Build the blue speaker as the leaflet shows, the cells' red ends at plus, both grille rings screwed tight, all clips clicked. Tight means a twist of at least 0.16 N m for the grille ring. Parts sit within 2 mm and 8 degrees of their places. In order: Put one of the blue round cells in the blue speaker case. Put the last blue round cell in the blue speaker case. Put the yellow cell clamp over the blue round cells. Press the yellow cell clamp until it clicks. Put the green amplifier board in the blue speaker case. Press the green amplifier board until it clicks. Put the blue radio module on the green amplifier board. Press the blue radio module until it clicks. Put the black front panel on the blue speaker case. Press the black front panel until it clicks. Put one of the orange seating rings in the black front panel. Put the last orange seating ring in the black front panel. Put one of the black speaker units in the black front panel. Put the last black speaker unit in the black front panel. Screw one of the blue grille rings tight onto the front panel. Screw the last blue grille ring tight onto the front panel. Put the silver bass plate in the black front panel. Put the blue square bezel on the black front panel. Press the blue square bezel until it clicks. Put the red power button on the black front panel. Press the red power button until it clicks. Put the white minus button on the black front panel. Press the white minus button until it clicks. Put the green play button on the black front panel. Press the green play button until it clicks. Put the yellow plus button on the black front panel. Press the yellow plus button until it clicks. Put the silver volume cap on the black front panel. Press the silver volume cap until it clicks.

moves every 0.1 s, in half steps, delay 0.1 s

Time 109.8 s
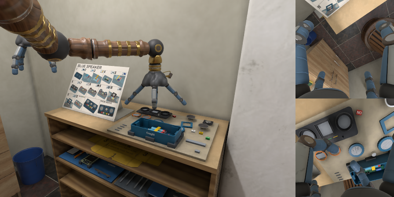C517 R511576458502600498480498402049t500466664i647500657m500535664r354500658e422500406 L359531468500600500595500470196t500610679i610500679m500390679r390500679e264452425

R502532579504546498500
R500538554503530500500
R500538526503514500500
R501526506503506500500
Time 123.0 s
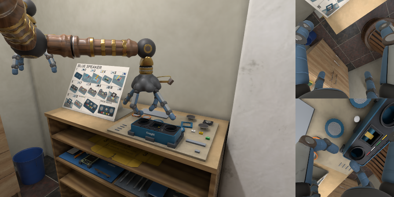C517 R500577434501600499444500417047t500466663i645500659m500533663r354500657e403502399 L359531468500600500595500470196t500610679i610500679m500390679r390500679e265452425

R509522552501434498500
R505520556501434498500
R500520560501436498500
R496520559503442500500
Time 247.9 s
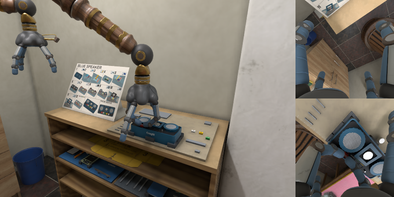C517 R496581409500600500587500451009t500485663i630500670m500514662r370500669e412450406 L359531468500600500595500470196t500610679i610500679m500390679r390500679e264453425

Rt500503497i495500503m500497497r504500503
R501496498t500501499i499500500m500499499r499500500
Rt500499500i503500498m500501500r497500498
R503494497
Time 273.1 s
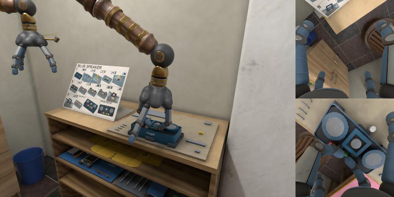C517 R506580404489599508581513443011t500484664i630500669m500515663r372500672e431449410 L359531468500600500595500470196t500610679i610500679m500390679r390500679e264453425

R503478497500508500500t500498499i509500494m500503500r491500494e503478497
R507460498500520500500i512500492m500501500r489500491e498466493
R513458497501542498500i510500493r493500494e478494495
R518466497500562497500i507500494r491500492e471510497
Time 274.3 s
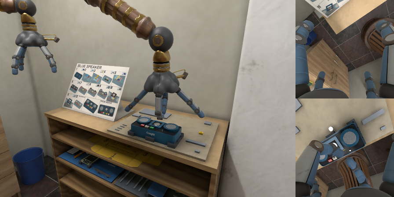C517 R517568403507599508460510409014t500483663i646500658m500517663r354500658e426441408 L359531468500600500595500470196t500610679i610500679m500390679r390500679e264453425

R519500490497576500500
R519498490497578500500
R517498488497578500500
R517500488497576500500
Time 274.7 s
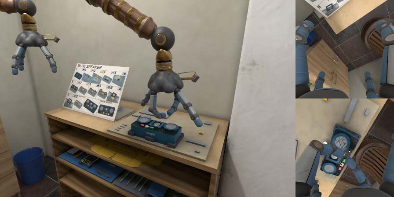C517 R521568402509600500415508448014t500483663i646500658m500517663r354500658e427441408 L359531468500600500595500470196t500610679i610500679m500390679r390500679e264453425

R517500488499576502500
R517500488499576502500
R517500486497576503500
R519500487499578504500
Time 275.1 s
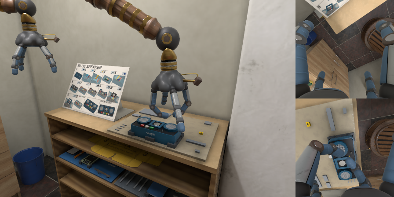C517 R524568399506600494400506505014t500483663i646500658m500517663r354500658e431444410 L359531468500600500595500470196t500610679i610500679m500390679r390500679e264453425

R522498489500578503500
R523498491500576503500
R526498493499576504500
R529498496499576504500
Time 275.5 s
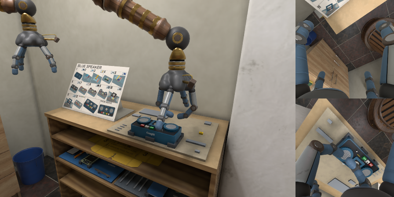C517 R529567397499600492421505561014t500483663i646500658m500517663r354500658e439447411 L359531468500600500595500470196t500610679i610500679m500390679r390500679e264453425

R533498501502576504500
R537496505503576503500
R545494511503574503500
R550496521503572503500
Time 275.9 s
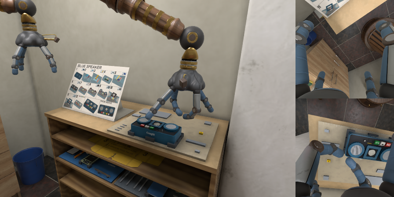C517 R537566399493600495468503595014t500483663i646500658m500517663r354500658e450450412 L359531468500600500595500470196t500610679i610500679m500390679r390500679e264453425

R555500527503572503500
R561504532503572503500
R566516539504568501500
R567534542504562501500
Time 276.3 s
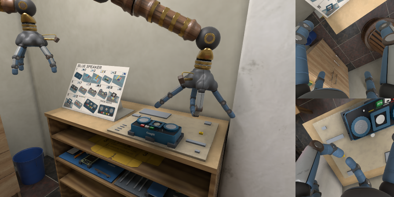C517 R550568408490600501523501597014t500483663i646500658m500517663r354500658e463455412 L359531468500600500595500470196t500610679i610500679m500390679r390500679e264453425

R555560537504548501500
R541578529503534500500
R524574515503520497500
R507558504
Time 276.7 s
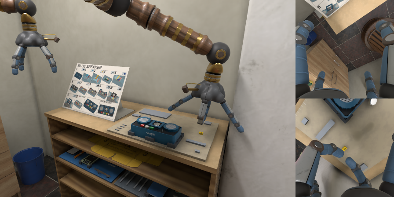C517 R560583415490599504550501587014t500483663i646500658m500517663r354500658e473466411 L360531468500600500595500470196t500610679i610500679m500390679r390500679e264453425

R501530498
hold
hold
hold
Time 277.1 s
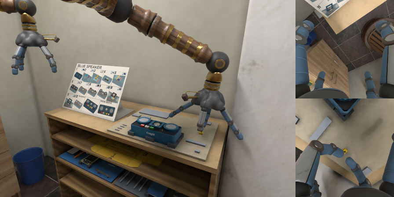C517 R560587415491599505550500587014t500483663i646500658m500517663r354500658e474469410 L359531468500600500595500470196t500610679i610500679m500390679r390500679e264453425

hold
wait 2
R498498499
hold
hold
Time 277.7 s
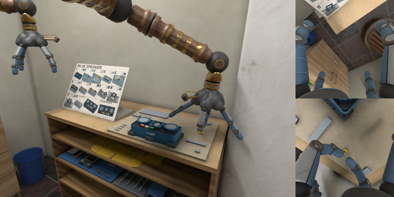C517 R560587415491600505549500587014t500483663i646500658m500517663r354500658e473469411 L359531468500600500595500470196t500610679i610500679m500390679r390500679e264453425

hold
R503516497502502501500
R501530496502504501500
R501528496
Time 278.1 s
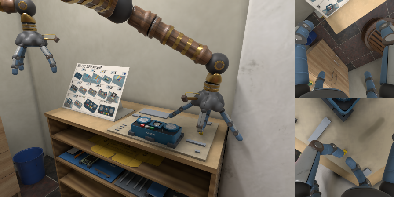C517 R560590415491599506551500586014t500483663i646500658m500517663r354500658e475471410 L359531468500600500595500470196t500610679i610500679m500390679r390500679e264453425

R501518498
R500510497
hold
hold
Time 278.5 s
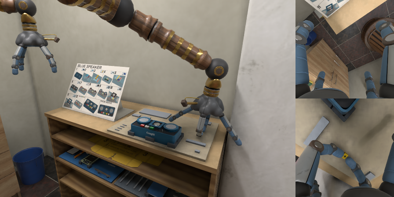C517 R560593415491599506551500586014t500483663i646500658m500517663r354500658e475473410 L359531468500600500595500470196t500610679i610500679m500390679r390500679e264453425

hold
Rt500506500m500495500
hold
Rt500506499m500494499
Rt500501498m500498498
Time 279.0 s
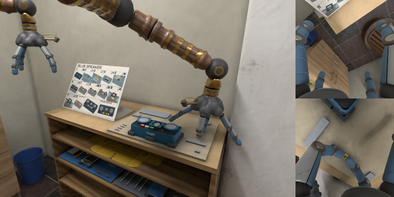C517 R560593415491599506551499586007t500488664i646500658m500514664r354500658e475472410 L359531468500600500595500470196t500610679i610500679m500390679r390500679e264453425

Rt500503497i496500503m500495496r502500501
Ri493500506m500494495r506500505
R500494497i492500506r508500506
R500482497i492500506r508500506
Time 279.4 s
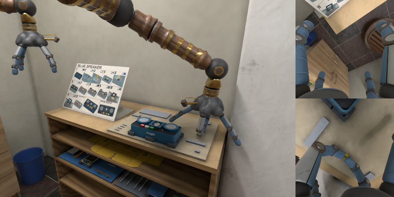C517 R560593415491599506551499586006t500488663i642500660m500514663r357500660e475472410 L359531468500600500595500470196t500610679i610500679m500390679r390500679e264453425

R489466494t500503498i492500506r508500506
R473452488i492500505r508500505
R448448481i492500505r508500505
R424456473i492500505r508500505
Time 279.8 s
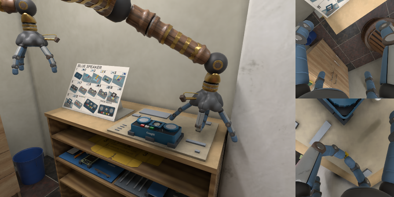C517 R556585413491599506551499586005t500488663i631500668m500513663r368500668e468464412 L360531468500600500595500470196t500610679i610500679m500390679r390500679e264453425

R408466473497498500500i493500504r507500504
R401472478i493500504m500496497r507500504
R402476481499498502500
R401480478
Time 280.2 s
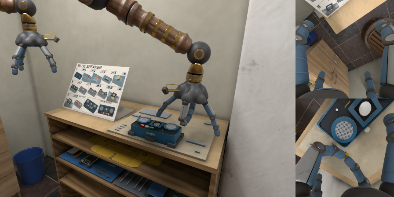C517 R535577408492600506550499586005t500488663i623500673m500513663r377500673e448455413 L359531468500600500595500470196t500610679i610500679m500390679r390500679e264453425

R405488474499498502500
R412498472
R431510474
R460524483
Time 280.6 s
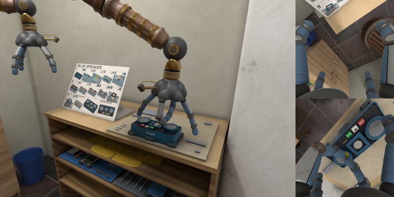C517 R514575403492600506549499587005t500488663i621500674m500513663r378500674e432450411 L359531468500600500595500470196t500610679i610500679m500390679r390500679e264453425

R485524490
R497512495
hold
hold
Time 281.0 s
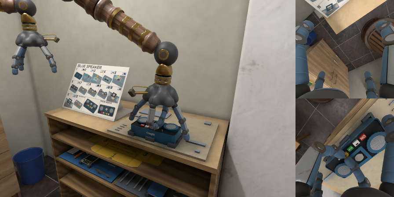C517 R511579401491599505549500587005t500488663i621500674m500513663r378500674e431452411 L359531468500600500595500470196t500610679i610500679m500390679r390500679e264453425

hold
hold
R504506498500498500500
R506514499
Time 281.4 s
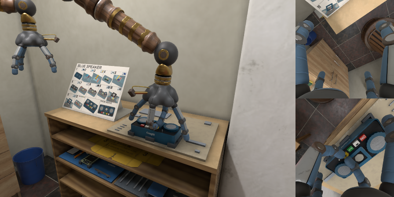C517 R511579401491599505549500587005t500488663i621500674m500513663r378500674e431453411 L359531468500600500595500470196t500610679i610500679m500390679r390500679e264453425

hold
hold
hold
Rm500497499
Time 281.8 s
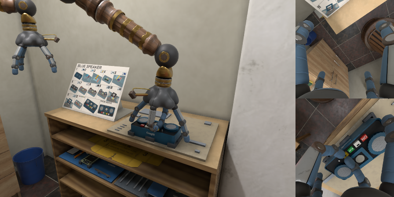C517 R511581401491599505549500587005t500488663i621500674m500513662r378500674e432454411 L359531468500600500595500470196t500610679i610500679m500390679r390500679e264453425

R501498498t500501499m500499499
R501496498t500499500m500501500
R503496497t500498500m500502500
R503496497t500498500m500503500
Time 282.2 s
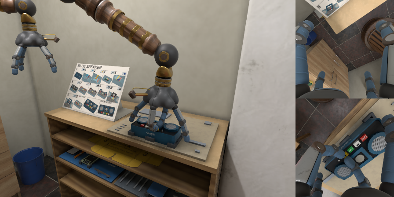C517 R511581402491599505548500587006t500487663i621500674m500513662r378500674e432453411 L359531468500600500595500470196t500610679i610500679m500390679r390500679e264453425

R500494497t500496500i504500498m500503500r496500498
R500496497i514500492r486500492
Ri519500488r484500490
Ri516500489m500501501r484500489
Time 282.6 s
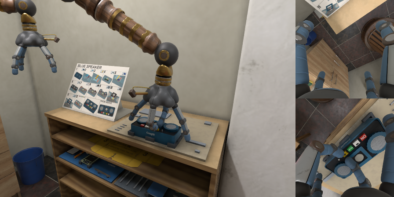C517 R511580402491599505549500587013t500483663i630500670m500516662r370500670e431453411 L359531468500600500595500470196t500610679i610500679m500390679r390500679e264453425

Ri511500491r489500491
R503498497500496500500t500503500i508500494m500498501r491500493
R500494497498480496500t500506499m500495500
R498490499495464491500
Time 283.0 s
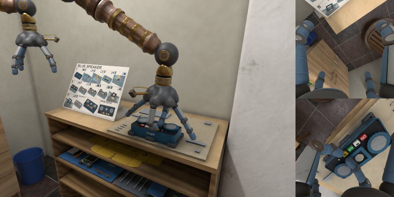C517 R511580401492600504545500589012t500484663i644500659m500516663r356500659e430453411 L359531468500600500595500470196t500610679i610500679m500390679r390500679e264453425

R496492499496458486500t500505500m500494500
R497498500497460487500t500505500m500495500
R500508497498474493500m500495500
R503516497t500502499m500496498r501500501
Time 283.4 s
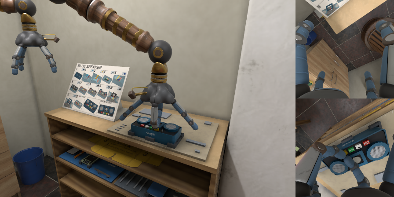C517 R510578402499600500519500598000t500490663i646500658m500510663r354500657e423455410 L359531468500600500595500470196t500610679i610500679m500390679r390500679e264453425

R503522497t500507494i496500504m500488490r504500503
R503526497t500505496i492500506m500492494r507500506
R501532496r508500506
R501538496t500510493i492500506m500483488r508500506
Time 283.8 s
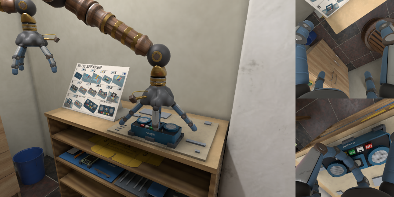C517 R511582402500600500515500599000t500493660i640500662m500507660r359500661e423458410 L359531468500600500595500470196t500610679i610500679m500390679r390500679e265453425

R501538496t500516488i492500506m500475479r508500506
R501536496i492500505m500474480r508500505
Rt500515491i492500505r508500505
Ri492500505r508500505
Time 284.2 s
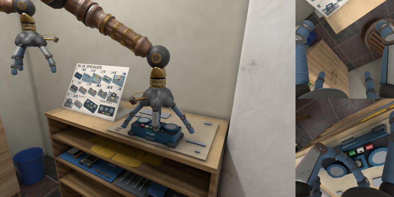C517 R511583402500600500516500599000t500494657i630500669m500507658r369500669e423459410 L359531468500600500595500470196t500610679i610500679m500390679r390500679e265453426

R499532494i493500504m500475482r507500504
R499520494t500509495i501500500m500482488r499500500
R501506496t500498502i513500491m500497499r487500491
R501498496t500490505i519500487m500508504r481500487
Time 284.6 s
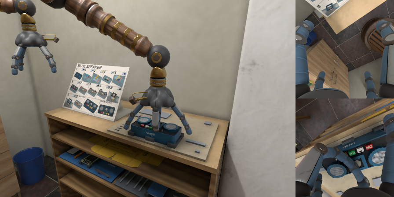C517 R511582402500600500515500599000t500494658i626500672m500507658r373500671e423458410 L359531468500600500595500470196t500610679i610500679m500390679r390500679e265453426

R499490494500502500500t500490505i516500488m500509504r484500488
R499486492504508498500i510500492
R499488494507516498500t500495502m500504502r497500497
R500494497510526498500t500499501r497500497
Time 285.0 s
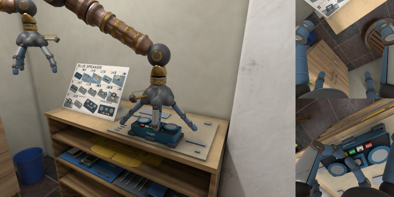C517 R511580401501600502520498598011t500484663i644500659m500515662r357500660e422456410 L359531468500600500595500470196t500610679i610500679m500390679r390500679e264453425

R501500496513534497500
R501500496514534496500t500501500r496500496
R501500496512530495500
R501506496508520496500
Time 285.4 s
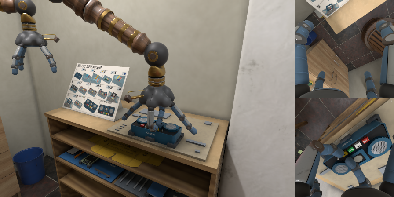C517 R511580402505599510543489590012t500484663i645500658m500516663r357500660e422453409 L359531468500600500595500470196t500610679i610500679m500390679r390500679e264453425

R500510497r497500497
R500508497
R501504498500500500500r497500497
hold
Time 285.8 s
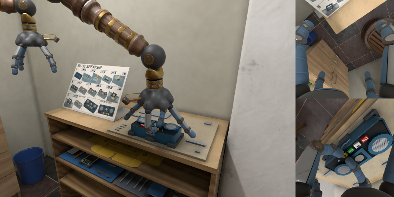C517 R511581402507599512548486587012t500484663i645500658m500516663r358500661e421454409 L359531468500600500595500470196t500610679i610500679m500390679r390500679e264453425

R501500496
Rt500503500m500497500
Rt500506500m500495500
Rm500495500
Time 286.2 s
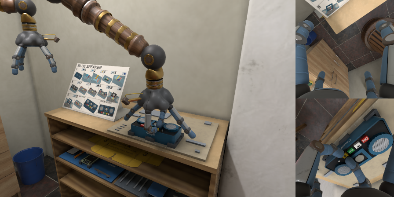C517 R511582402507599512548486587010t500486663i645500658m500515663r358500661e421454409 L359531468500600500595500470196t500610679i610500679m500390679r390500679e264453425

Rt500505500m500495500
Rt500501498m500498498
Rt500503496i497500503m500495495r498500498
Rt500504496i492500506m500494494r503500502
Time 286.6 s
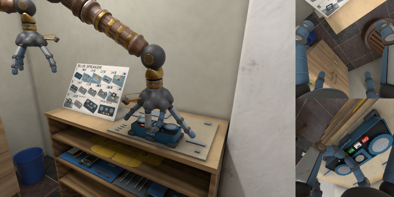C517 R511581401507599512548486587005t500488664i646500658m500513664r358500661e421454409 L359531468500600500595500470196t500610679i610500679m500390679r390500679e264453425

R501496498r505500504
R501494498i492500506m500494496r505500504
R501494498i492500506r502500502
Ri492500505r501500501
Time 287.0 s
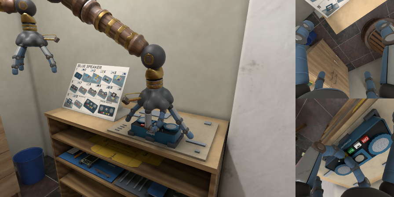C517 R511581402507599512548486587005t500488664i637500664m500513663r366500668e421454409 L359531468500600500595500470196t500610679i610500679m500390679r390500679e264453425

Rt500504497i492500505
Ri492500505r501500501
Rt500503498i496500503m500495497
Rt500501499i501500499m500498499r499500499
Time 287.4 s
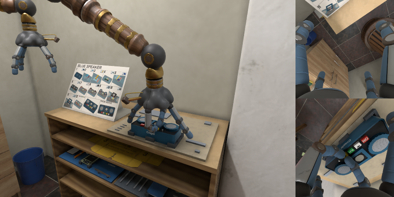C517 R511581402507599512548486587005t500488664i627500671m500513664r368500669e421453409 L359531468500600500595500470196t500610679i610500679m500390679r390500679e264453425

R503496497t500499500i503500498m500501500
R503494497t500499500m500502500
R501494498t500498499m500504500
R506484499500492500500t500494500i507500495m500506500r495500496
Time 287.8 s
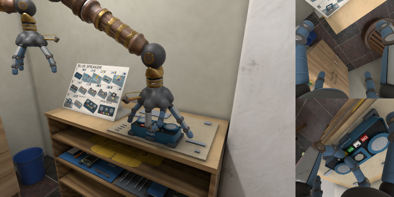C517 R511580402507599512548486587007t500487664i629500670m500514664r367500668e421453409 L359531468500600500595500470196t500610679i610500679m500390679r390500679e264453425

R512474505499480502500t500493500i511500492m500506500r491500493
R520474519497460503500t500495500i513500491m500504500r490500492
R525482533496442505500i510500493r492500494
R526494544495432503500i506500495r495500496
